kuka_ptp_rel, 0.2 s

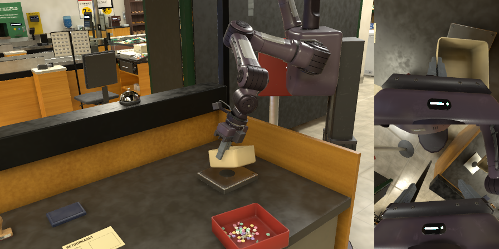R joints 165 8 -123 78 59 109 -67, 307 37 585, 0 0 -100, 0 100 0, 110. L joints 111 6 106 105 76 -5 -58, 402 533 148, 38 -2 -93, -56 -80 -21, 2. Torso joints 814. Camera 315 1538 632, 18 -92 -34, -98 -17 -5

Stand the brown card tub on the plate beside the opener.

R: PTP_REL {A1 -0.11, A2 0.03, A3 0.24, A4 -0.17, A5 -0.30, A6 0.20, A7 -0.11}
L: PTP_REL {A1 4.57, A2 6.46, A3 6.25, A4 -3.46, A5 0.35, A6 5.93, A7 -3.86}
L: GRIP(0.0)
SET_torso({t1 -1.0})
